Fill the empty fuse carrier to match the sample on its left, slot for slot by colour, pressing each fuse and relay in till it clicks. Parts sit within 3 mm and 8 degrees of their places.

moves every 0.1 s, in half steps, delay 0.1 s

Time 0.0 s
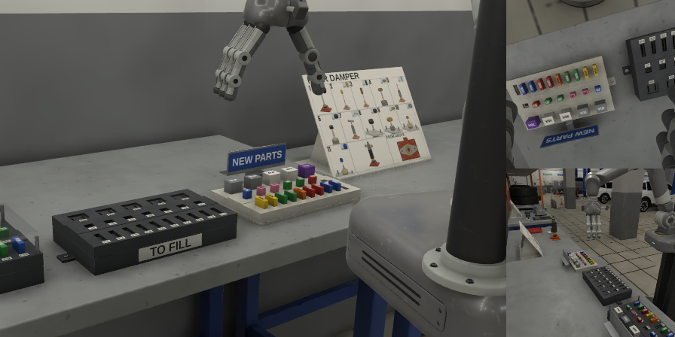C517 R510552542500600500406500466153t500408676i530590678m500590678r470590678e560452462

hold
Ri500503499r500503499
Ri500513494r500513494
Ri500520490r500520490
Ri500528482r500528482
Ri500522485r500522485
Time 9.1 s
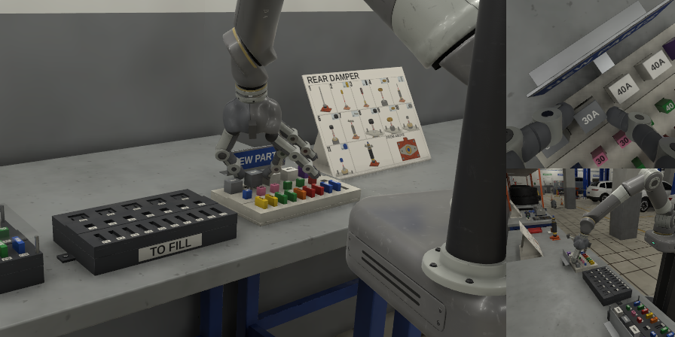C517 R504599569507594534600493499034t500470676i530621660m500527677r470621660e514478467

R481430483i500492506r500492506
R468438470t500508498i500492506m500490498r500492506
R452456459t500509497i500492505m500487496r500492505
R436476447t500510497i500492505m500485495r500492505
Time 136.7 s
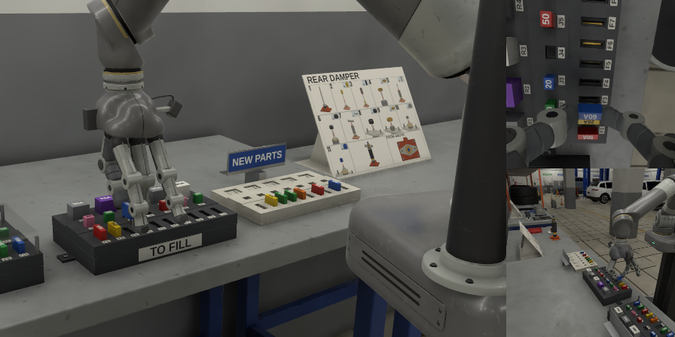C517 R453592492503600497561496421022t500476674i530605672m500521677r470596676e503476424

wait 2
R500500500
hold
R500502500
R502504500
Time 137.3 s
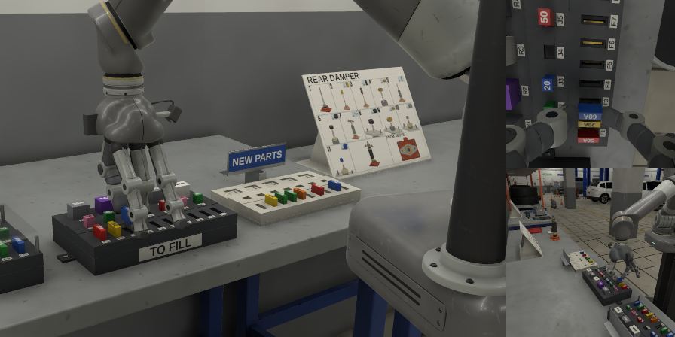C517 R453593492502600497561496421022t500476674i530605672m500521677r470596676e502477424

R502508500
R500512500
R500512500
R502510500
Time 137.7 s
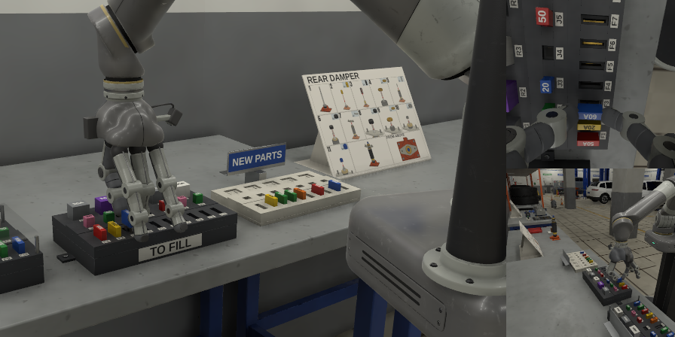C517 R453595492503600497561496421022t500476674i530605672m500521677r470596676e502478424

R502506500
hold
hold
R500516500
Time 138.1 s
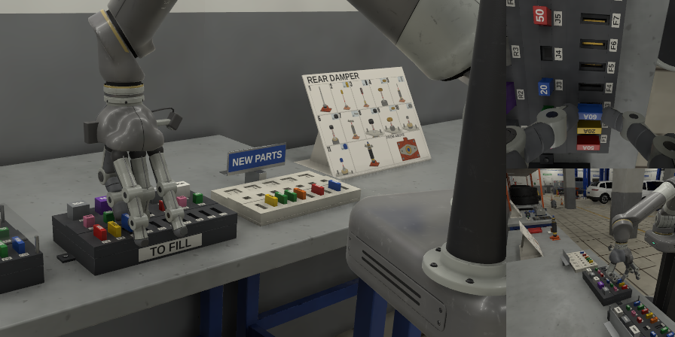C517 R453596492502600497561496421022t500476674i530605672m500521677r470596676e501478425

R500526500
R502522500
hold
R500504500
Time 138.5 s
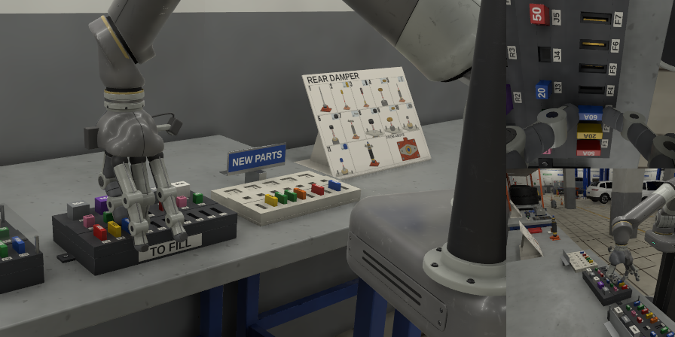C517 R453598492502600497561496421022t500477674i530605672m500521677r470596676e500479425

R500496500
R500494500
hold
hold
R502496500t500518493i500501499m500471487
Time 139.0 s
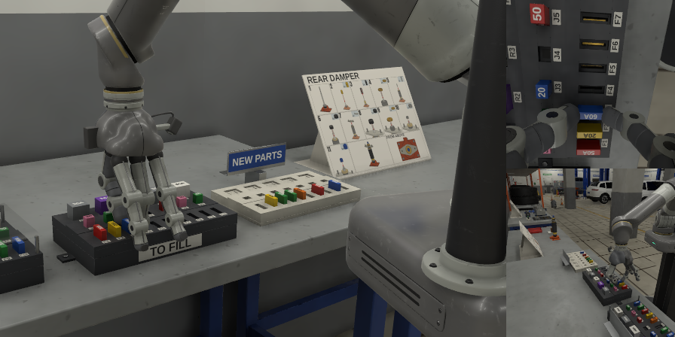C517 R453598492503600497561496421022t500476674i530605672m500521677r470596676e501479425

Rt500500499i500501500m500499500
Rt500499500i500501500m500501500
R500490500t500498500m500502500
R500478500t500497500m500502500
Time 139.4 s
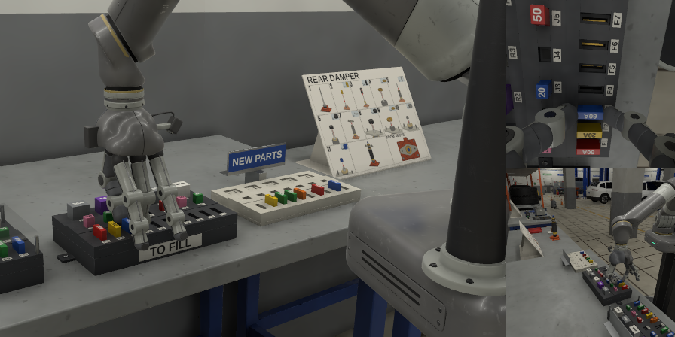C517 R453598492503600497561496421027t500474674i530605672m500523678r470596676e501479425

R502470500i500501499m500502500r500502499
R509470506i500507495m500504500r500510495
R517476514t500498501i500512492r500517491
R535482528i500511493r500516490
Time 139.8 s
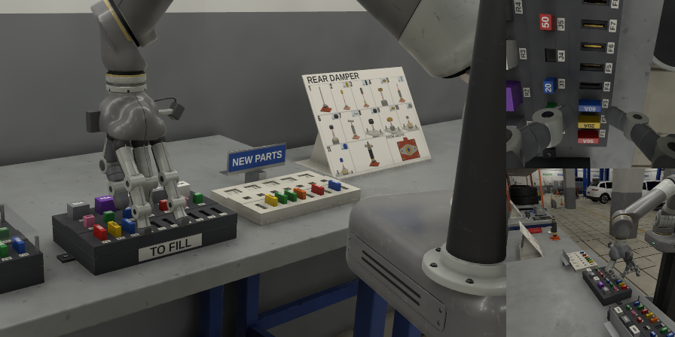C517 R453592493502600497561496421031t500472674i530604673m500526678r470598675e503476424

R550488542t500498501i500515488r500516489
R562494555i500510492m500501500r500513490
R570496563502500500500i500509492r500510492
R575498566i500506495r500506495
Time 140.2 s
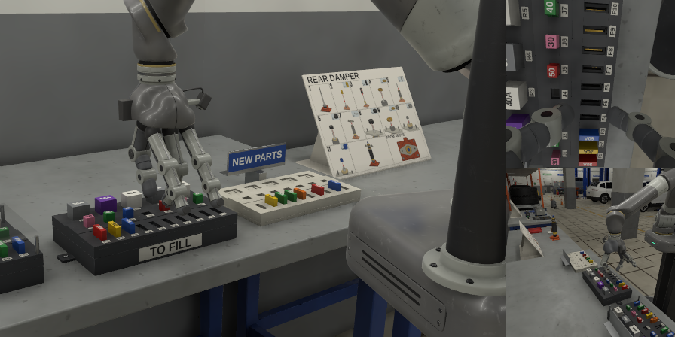C517 R466589503502600497561496421035t500470675i530620661m500528678r470620661e506473429

R577500566
R575500568
R575500566500502500500
R576500564
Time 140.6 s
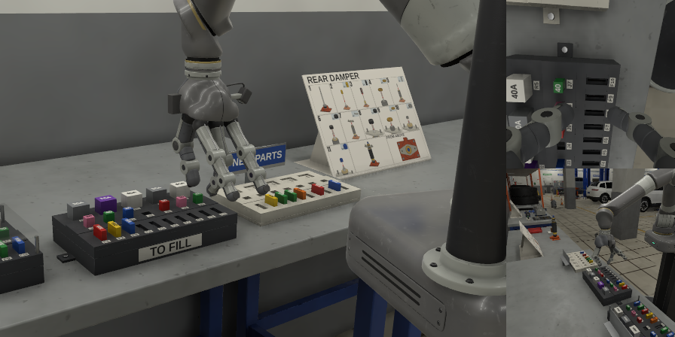C517 R483589518502600498561497421035t500470675i530624657m500528678r470625657e510470438

R575500566502500500500
R575500566
R575500566502500500500
R574500564
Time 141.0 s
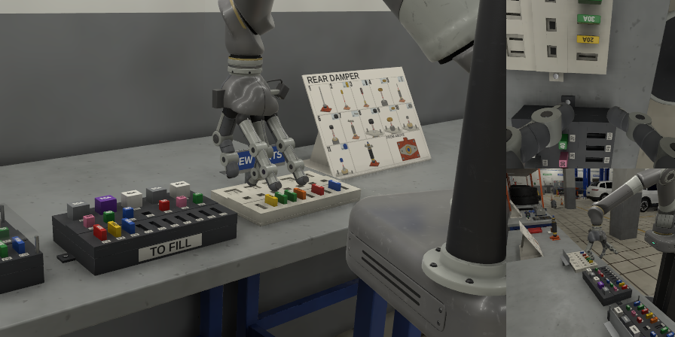C517 R500589533501600498561498421036t500470675i530624657m500528678r470625657e514470449

R568500560
R557508550502500500500
R545520537
R529532525
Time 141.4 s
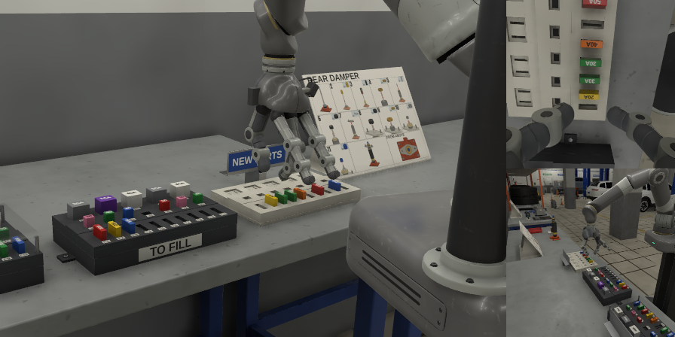C517 R514591545501600499561498421036t500470675i530624657m500528678r470625657e517471460

R513542513
R505544505
R502538500
R500530498
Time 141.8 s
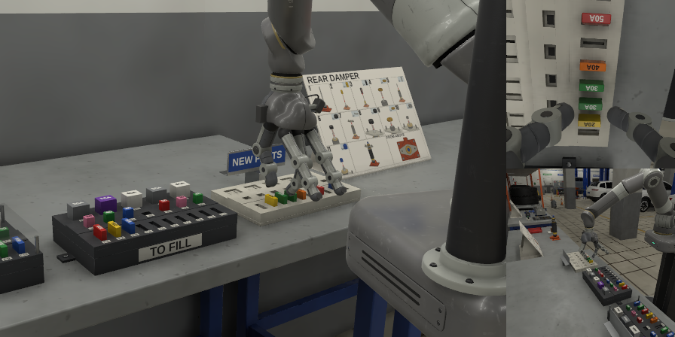C517 R517600548501600499561498421036t500470675i530624657m500528678r470625657e516475466

R500520500
R500510500
hold
hold
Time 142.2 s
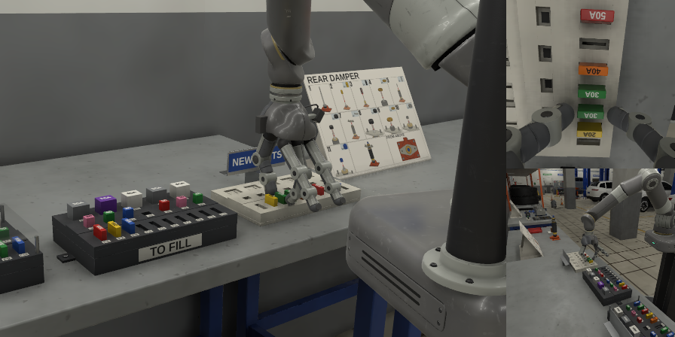C517 R517604548501600499561499421036t500470675i530624657m500528678r470625657e515478467

Rt500504501m500495500
hold
Rt500504500m500495500
Rt500505500m500495500
Rt500506500m500495500
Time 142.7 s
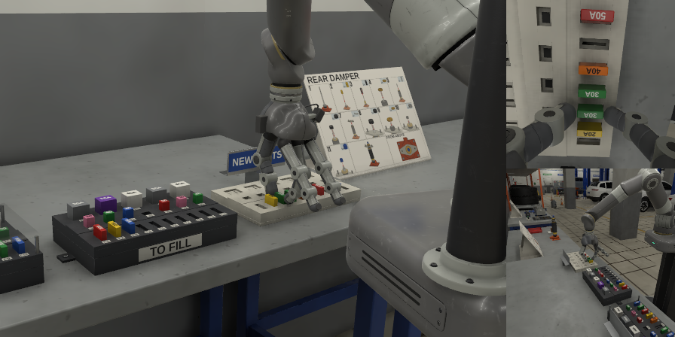C517 R517603548501600499561499421028t500473676i530624657m500524678r470625657e515477467

Rt500501499m500498499
Rt500514495i500497502m500479491r500496503
Rt500527488i500494505m500460479r500493506
Rt500536481i500493506m500449467r500493506
Rt500535482i500492506m500450469r500492506
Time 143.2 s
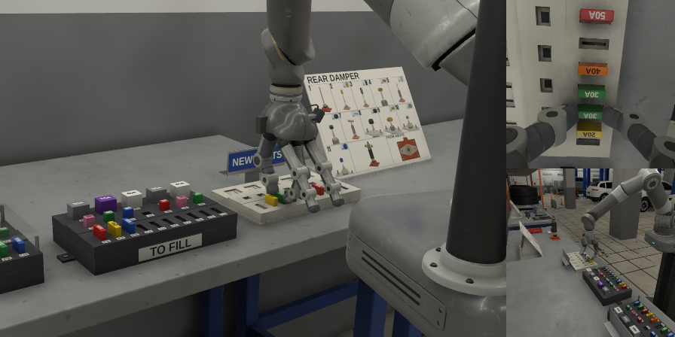C517 R517604548501600499561499421023t500476675i530621660m500521677r470620661e515478467

R500498500i500492506m500449468r500492506
R500494500i500492506r500492506
R500484500i500492505r500492505
R500472500i500492505r500492505
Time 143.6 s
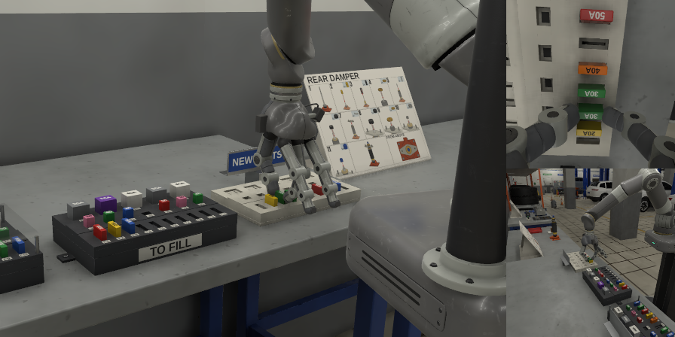C517 R517603548501600499561499421022t500477675i530612667m500522677r470611668e515477467

R497456497i500492505r500492505
R488444489i500492505r500492505
R473446475
R457458462
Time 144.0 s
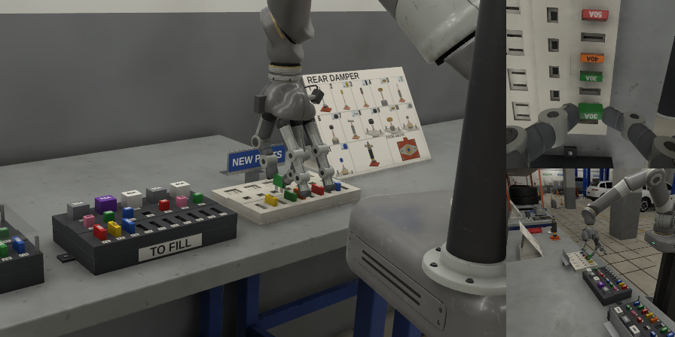C517 R515592546501600500561499421022t500477675i530602673m500521677r470602674e517473463

R440474448
R428488437498500500500
R421496431
R420498429
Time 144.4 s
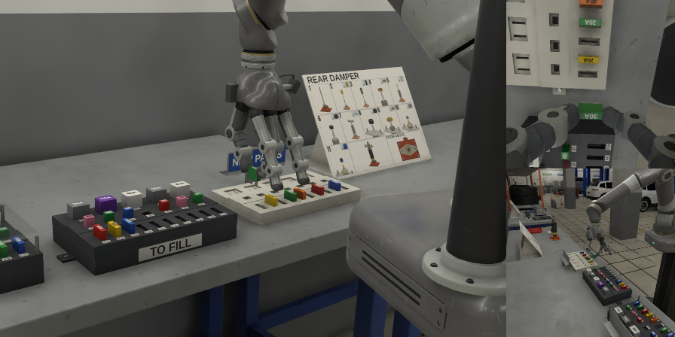C517 R501587534501600499561499421022t500477675i530599675m500521677r470599675e516469452

R420500429498500498500
R419500431
R419500431498500500500
R420500429
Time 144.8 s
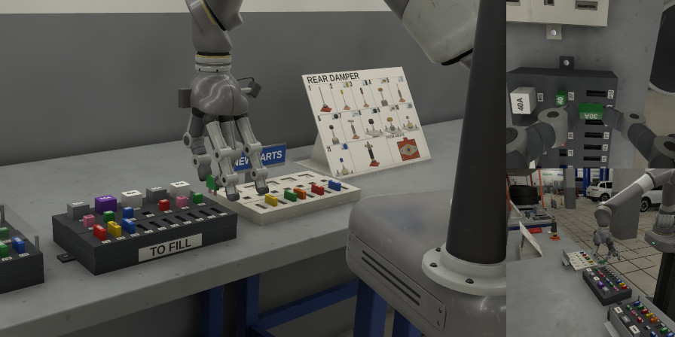C517 R482587518502600499561498421022t500477675i530599675m500521677r470599675e512469439

R422500429
R423500432498500500500
R433504442
R446506455
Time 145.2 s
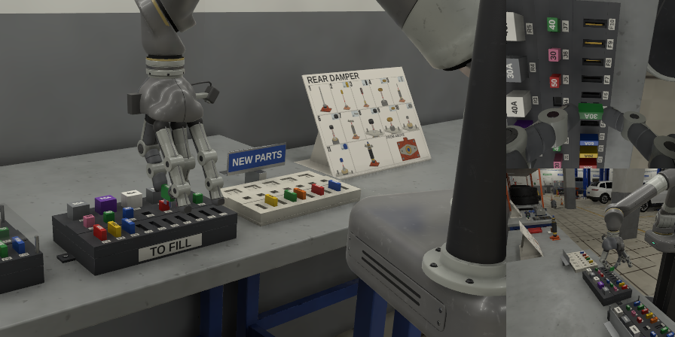C517 R467587504502600498561497421022t500477675i530599675m500521677r470599675e508471429

R464512467
R478518479
R488522489
R497522497
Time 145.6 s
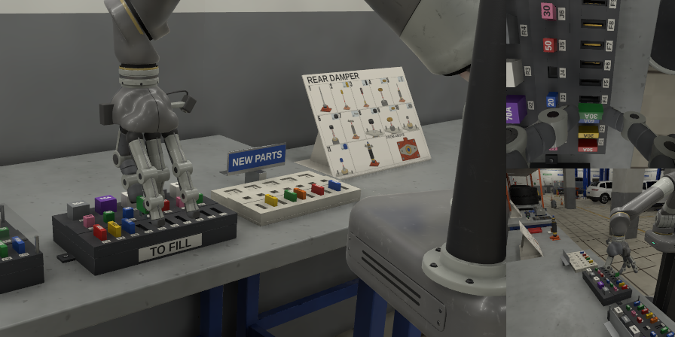C517 R458591496502600498561497421022t500477675i530599675m500521677r470599675e505474425

R502516500
hold
hold
hold
R500502500498500500500
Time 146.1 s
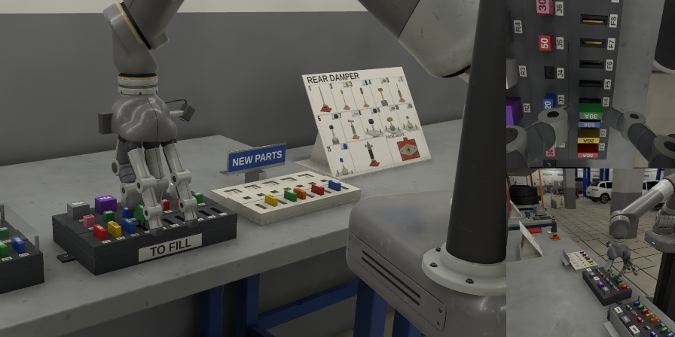C517 R457593496502600498561497421022t500477675i530599675m500521677r470599675e503476426

R500506500
R502510502
R502512500
R500510500
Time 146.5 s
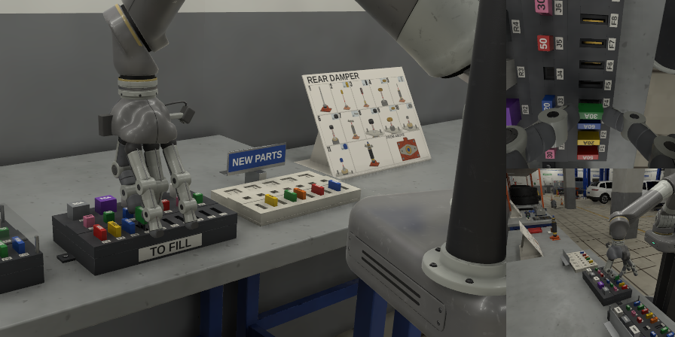C517 R458595496502600497561496421022t500477675i530599675m500521677r470599675e503476426

R500508500
R500506500
hold
hold
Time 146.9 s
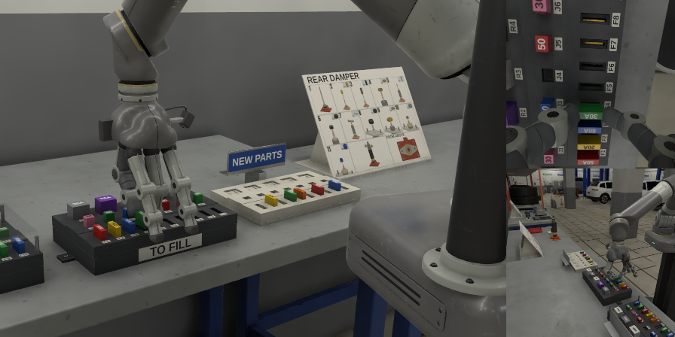C517 R457596496502600497561496421022t500477675i530599675m500522677r470599675e502477427

R500516500
R502526500
R502522500
hold
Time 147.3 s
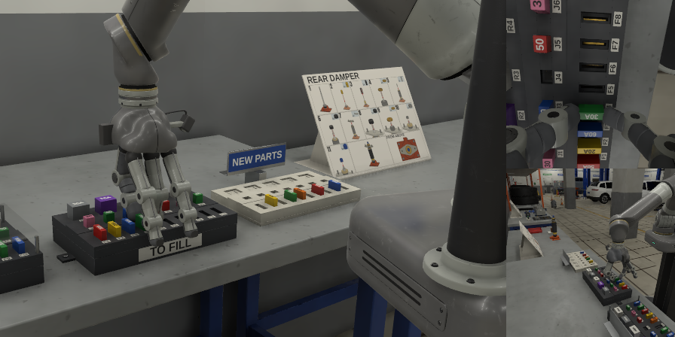C517 R457598496502600497561496421022t500477674i530599675m500522677r470599675e501478427

R502504498
R500496500
R500494500500500500500
hold
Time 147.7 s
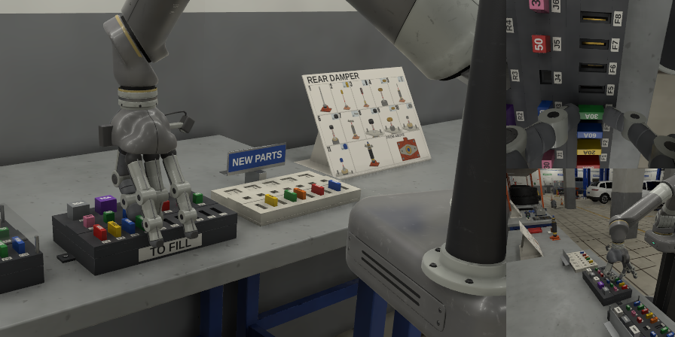C517 R457598496503600497561496421022t500477674i530599675m500522677r470599675e501478427

hold
R502496500t500518493m500471488
Rt500500499m500499500
R500494500t500499500m500501500
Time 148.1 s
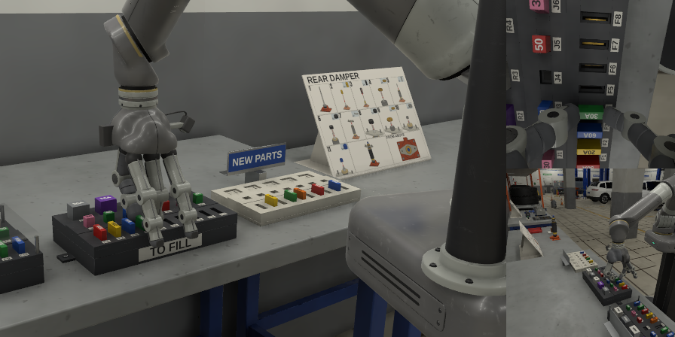C517 R457598496502600497561496421022t500477674i530599675m500522677r470599675e502478427

R500490500t500498500m500502500
R500480500t500497500m500503500
R502470500
R511470507i500508495m500503499r500508495
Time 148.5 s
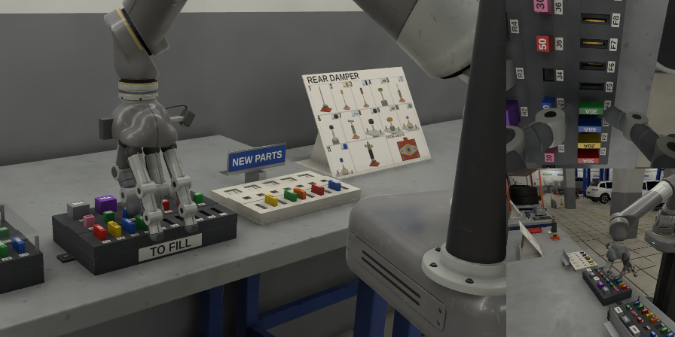C517 R457595496502600497561496421029t500474675i530599675m500525678r470599675e503477426

R519476517t500497501i500514491m500502500r500515491
R536484531i500515490r500516490
R552488544i500515489r500514490
R567492558t500498500i500513490m500501500
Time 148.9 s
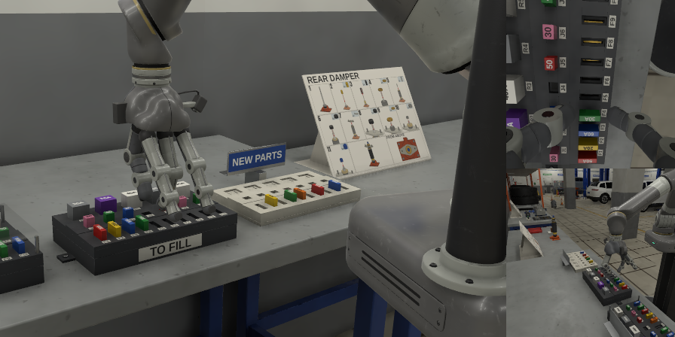C517 R464590501502600497561496421034t500471675i530612666m500528678r470614666e506473428

R577498568502500500500t500498500r500505496
R580500571i500506495r500505496
R583498570r500505496
R583498570r500505495
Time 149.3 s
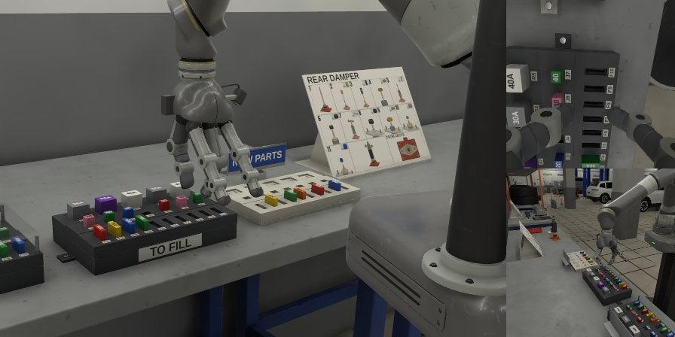C517 R481589516502600498561497421036t500469675i530624658m500528678r470620661e510470436

R582500572r500504496
R580500571502500500500r500504496
R581500569
R583500570
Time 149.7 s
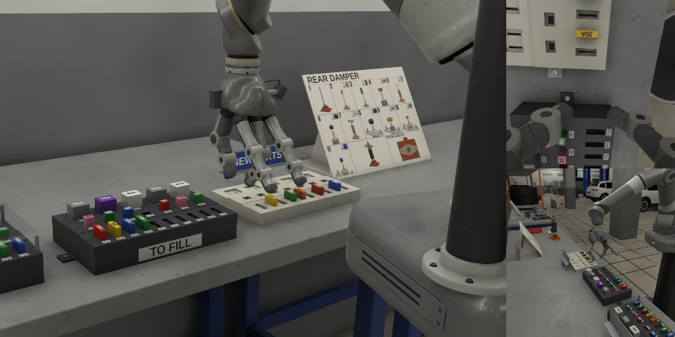C517 R499589532501600498561498421036t500469675i530624657m500529678r470621661e513469448

R580500571
R579500569502500500500
R574502562r500505496
R562508553
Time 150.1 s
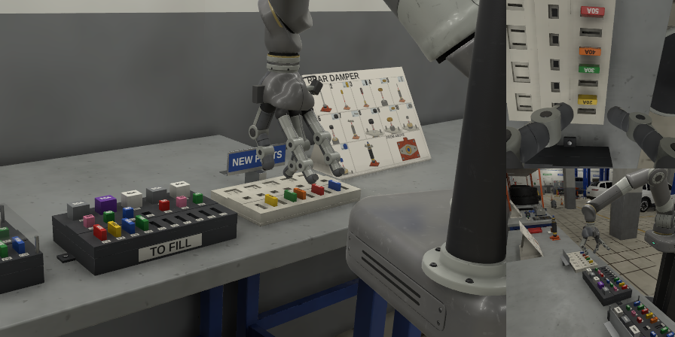C517 R517589547501600498561498421036t500469675i530624657m500529678r470621660e518471461

R546518541
R529532525502500500500r500501499
R515542514
R507544506
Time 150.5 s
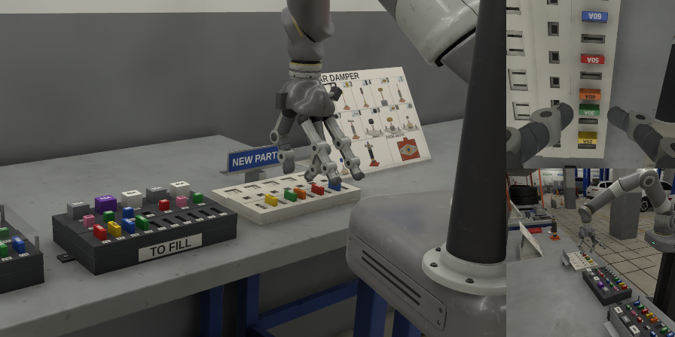C517 R526595555501600499561499421036t500469675i530625657m500529678r470625656e520475470

R502540500
R500530500
R500520500
hold
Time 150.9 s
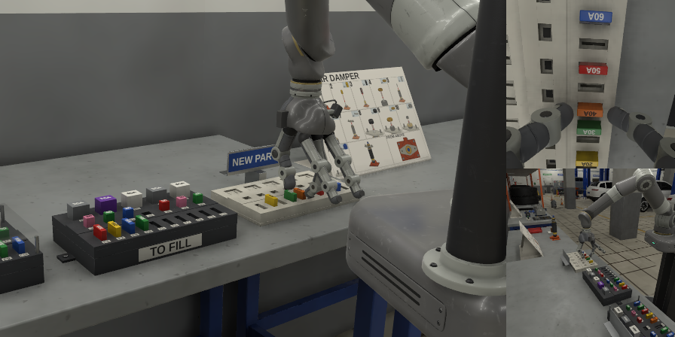C517 R527603555501600499561499421036t500469675i530625657m500529678r470625656e519479474

R500502498
hold
R500500500
Rt500503500m500496500
Rt500504500m500495500
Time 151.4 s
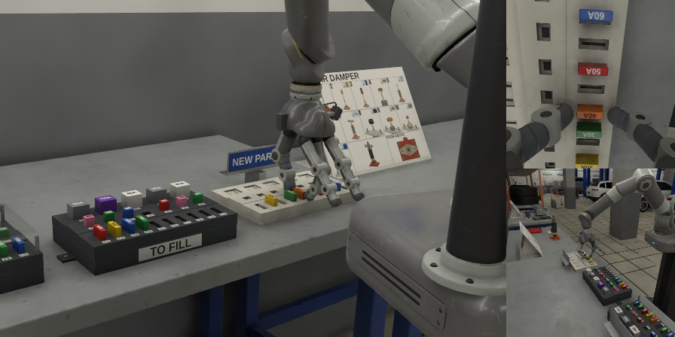C517 R527604555501600499561499421036t500469675i530625657m500529678r470625656e518479474

hold
Rt500504500m500495500
Rt500504500m500495500
Rm500495500
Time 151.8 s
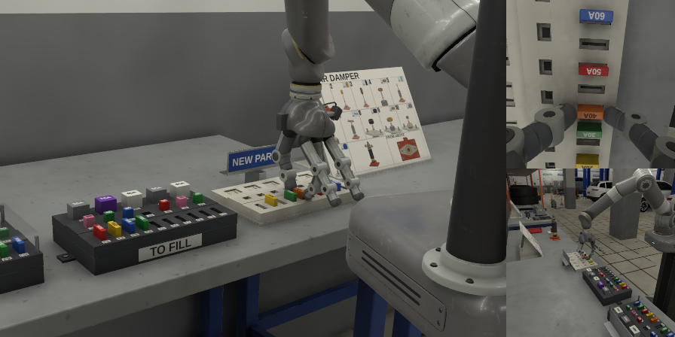C517 R527603555501600499561499421027t500473676i530625657m500523678r470625656e518479474

Rt500512496i500497503m500481492r500497503
Rt500525489i500493506m500462480r500493506
Rt500535482m500449467r500493506
R500496500i500492506m500451469r500492506
R500492500t500534483i500492506m500450468r500492506
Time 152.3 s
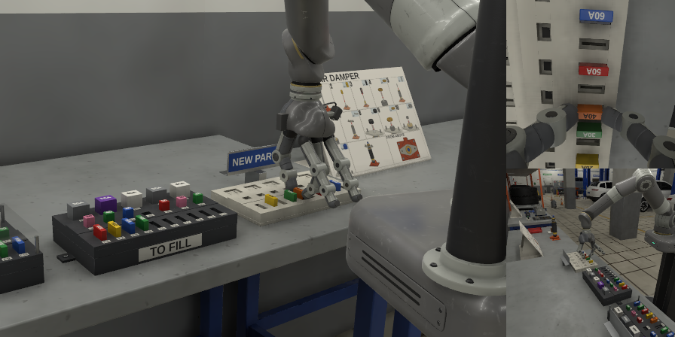C517 R527604555501600499561499421022t500475675i530619662m500521677r470620661e518479474

R500478500i500492506r500492506
R498464500i500492505m500449468r500492505
R492450492i500492505r500492505
R482442482i500492505r500492505
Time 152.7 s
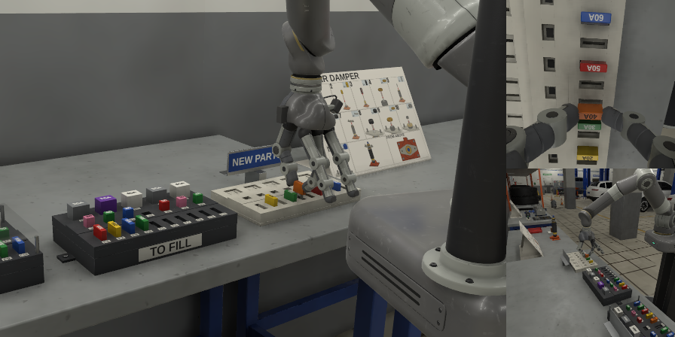C517 R527599555501600500561499421022t500476674i530610668m500521677r470611668e519477472

R466450470i500492505r500492505
R450466456498500500500i500492504r500492504
R435482442
R423492434
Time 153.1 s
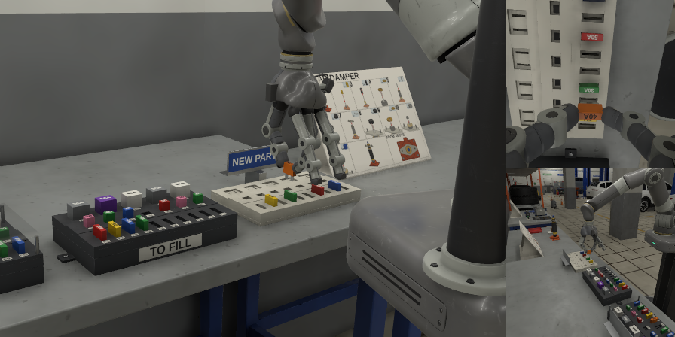C517 R519588548500600499561499421022t500476674i530601674m500521677r470601674e520471463

R420498429498500498500i500496501r500496502
R420500429
R420500429498500500500
R420500429
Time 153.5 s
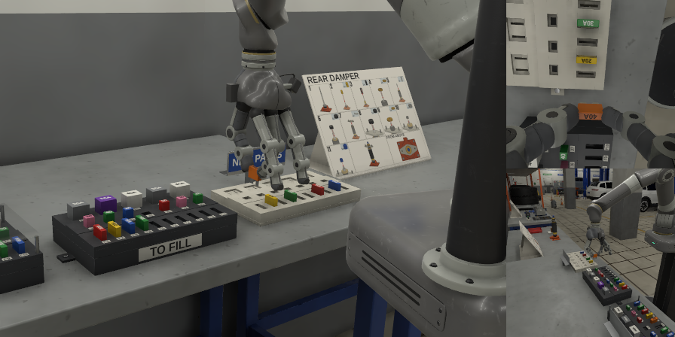C517 R504587535501600499561499421022t500476674i530596676m500521677r470597675e515468449

R420500429498500500500
R419500431
R421500431498500500500
R428502435
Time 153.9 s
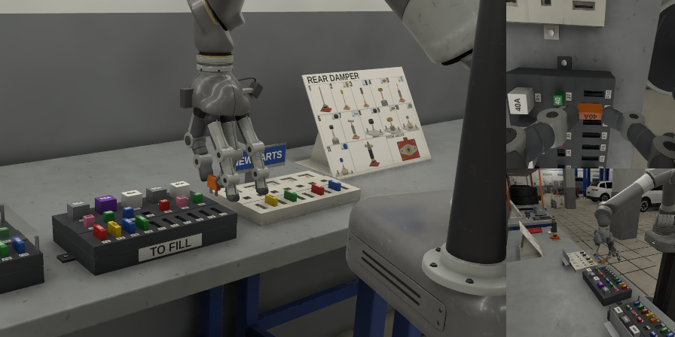C517 R483587517502600498561498421022t500476674i530594676m500521677r470595677e511469438

R440506448
R453508461498500500500
R471516475
R485520486
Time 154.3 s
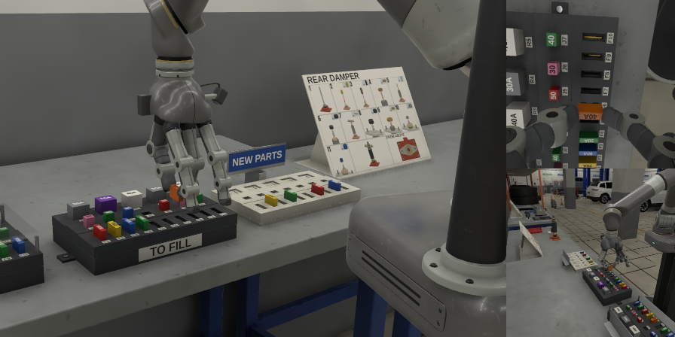C517 R469588505503600498561497421022t500476674i530594676m500521677r470595677e508471430

R495520495
R500520498
hold
R500502500
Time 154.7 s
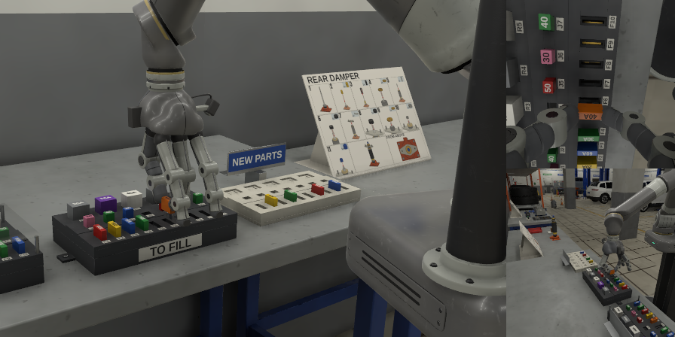C517 R467593503503600497561496421022t500476674i530594676m500521677r470595677e505474430

hold
hold
R500502500
R500506500
R502510500
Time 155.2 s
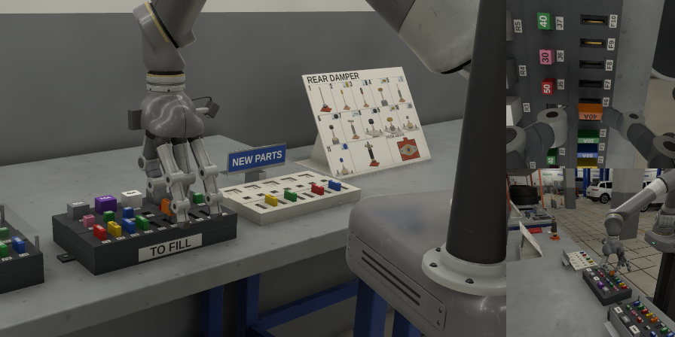C517 R467593503502600497561496421022t500476674i530594676m500521677r470595677e505474430

R502512500
R500512500
R500510500e500500508
Re503498507
